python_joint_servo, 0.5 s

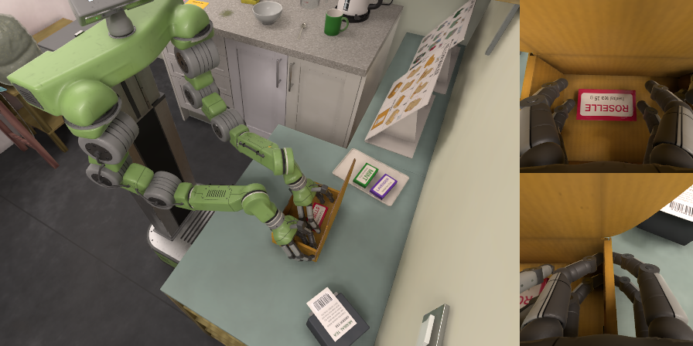R joints -15 -25 74 57 2 -69 124, 642 -109 37, 76 -4 -65, 1 -100 7, 2, tips 19 -8 146, 18 10 146, -18 9 145, -18 -10 145. L joints -23 -12 72 50 14 -94 141, 620 34 40, 57 1 -82, 2 -100 0, 112, tips 18 64 147, 18 -64 147, -18 -59 149, -18 59 149. Torso joints 581. Base. Camera 715 -492 976, -31 50 -81, 88 48 -4
right.servo_j([-0.265, -0.437, 1.287, 1.001, 0.042, -1.204, 2.169])
right.gripper.move(0.002)
right.move_thumb(0.019, -0.008, 0.146)
right.move_index(0.018, 0.010, 0.146)
right.move_middle(-0.018, 0.009, 0.145)
right.move_ring(-0.018, -0.010, 0.145)
left.servo_j([-0.399, -0.204, 1.263, 0.878, 0.252, -1.645, 2.467])
left.gripper.move(0.112)
left.move_thumb(0.018, 0.064, 0.147)
left.move_index(0.018, -0.064, 0.147)
left.move_middle(-0.018, -0.059, 0.149)
left.move_ring(-0.018, 0.059, 0.149)
torso.move(0.581)
base.move(0.000, 0.000, 0.000)

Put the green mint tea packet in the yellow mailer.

right.servo_j([-0.265, -0.439, 1.286, 1.002, 0.041, -1.202, 2.168])
right.gripper.move(0.000)
right.move_thumb(0.019, 0.023, 0.125)
right.move_index(0.018, -0.036, 0.111)
right.move_middle(-0.018, -0.035, 0.108)
right.move_ring(-0.018, 0.034, 0.110)
left.servo_j([-0.189, -0.301, 1.470, 0.962, 0.467, -1.851, 2.339])
left.move_index(0.018, -0.064, 0.146)
left.move_middle(-0.018, -0.065, 0.147)
left.move_ring(-0.018, 0.063, 0.147)
